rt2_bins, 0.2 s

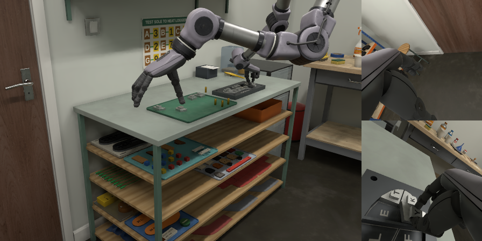R 40 -714 901, -13 -10 -99, -89 -43 16, 5, tips 15 32 124, 21 59 126, 5 45 63, -12 42 56, -28 39 52. L 593 425 1133, 0 0 -100, -100 0 0, 96, tips 15 12 123, 26 -105 124, 5 -106 125, -16 -106 122, -40 -102 103. Base. Camera 579 1264 1389, -5 -94 -35, -100 5 1

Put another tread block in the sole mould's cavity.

0 128 128 127 128 128 128 255 128 128 128 128 128 128 128 128 128 128 128 128 128 128 128 128 128 128 128 128 128 0 128 128 128 128 128 128 128 128 128 128 128 128 128 128 128 128 128 128
